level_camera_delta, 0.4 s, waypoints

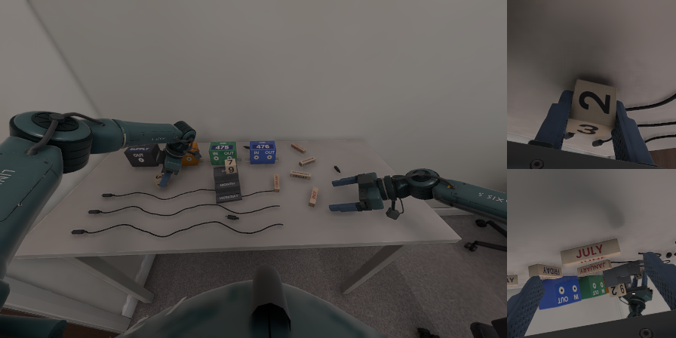R 267 427 360, -75 58 32, -40 -1 -92, 103. L -340 448 452, -53 82 -21, 37 -1 -93, 38. Base. Camera 477, 0 66 75, 100 0 0

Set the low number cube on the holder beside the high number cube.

R500499500500500500500 L542446505508502460488 B500500500
